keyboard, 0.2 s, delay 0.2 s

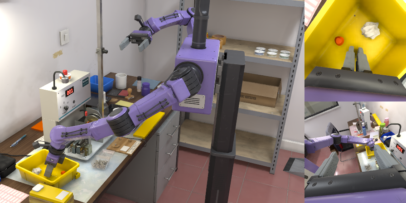R -80 479 1656, -44 30 -85, -87 10 49, 94. L -427 983 1356, -34 94 1, 2 0 100, 11. Base. Camera 1007, 2 41 91, 100 -4 0

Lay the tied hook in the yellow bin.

L> z15
